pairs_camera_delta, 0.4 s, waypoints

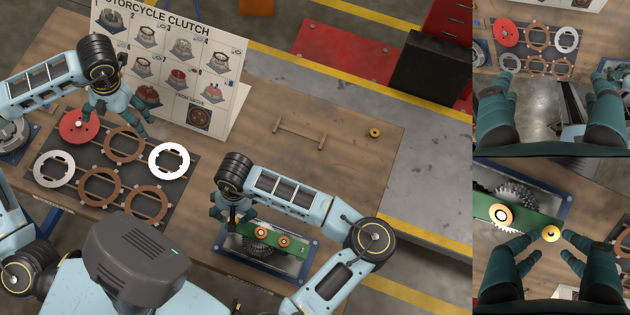R -7 129 1469, -1 44 90, -100 -4 1, 31, tips 19 -24 131, 19 24 131, -19 23 131, -19 -24 131. L -256 -85 1330, -1 44 90, 96 26 -12, 112, tips 19 66 131, 19 -66 131, -19 -66 131, -19 66 131. Base. Camera 1466, 1 -44 -90

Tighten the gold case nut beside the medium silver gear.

R: position x=-2 y=+1 z=+0 rotation rx=+0.0 ry=-2.5 rz=-4.9 grip=-1 thumb thumb_x=-1 thumb_y=+0 thumb_z=+0 middle middle_x=+0 middle_y=+0 middle_z=+0 ring ring_x=+0 ring_y=+0 ring_z=+0
